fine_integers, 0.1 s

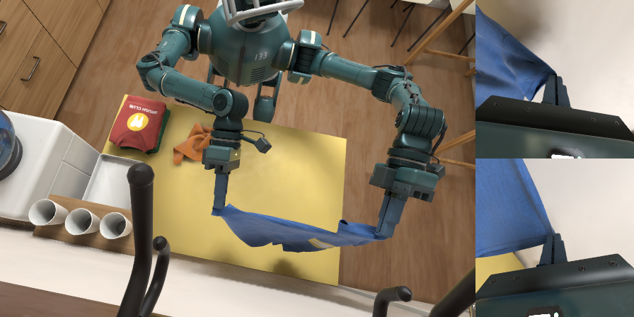R 647 45 1227, 91 10 -40, 41 -19 89, 2. L 641 366 1297, 92 -5 -39, 39 13 91, 2. Base. Camera 741 70 1796, -33 -1 -94, -21 98 6
64704,4453,122679,16554,14579,11810,200,64095,36562,129693,14039,15397,8709,200,0,0,0

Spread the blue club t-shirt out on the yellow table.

66470,4179,122451,16316,14435,11944,361,66173,36300,129665,14272,15092,9507,183,-16,-27,-1
